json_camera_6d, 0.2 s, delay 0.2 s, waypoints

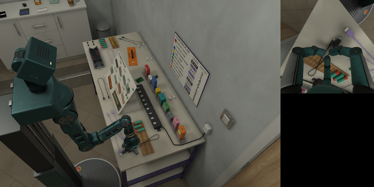R -51 361 1325, 0 65 76, -51 -66 56, 12, tips 0 -14 137, 12 7 136, -12 7 136. Base. Camera 1298, 1 -64 -77
{"arm": {"position": [-0.051, 0.361, 1.325], "rotation": [-0.863, 0.383, -0.331, -0.506, -0.658, 0.558], "gripper": 0.012, "thumb": [0.000, -0.014, 0.137], "index": [0.012, 0.007, 0.136], "middle": [-0.012, 0.007, 0.136]}, "base": [0.000, 0.000, 0.000]}

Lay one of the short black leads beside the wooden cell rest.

{"arm": {"position": [-0.065, 0.367, 1.319], "rotation": [-0.863, 0.378, -0.334, -0.504, -0.660, 0.557], "gripper": 0.012, "thumb": [0.000, -0.014, 0.136], "index": [0.012, 0.007, 0.137], "middle": [-0.012, 0.007, 0.137]}, "base": [0.000, 0.000, 0.000]}
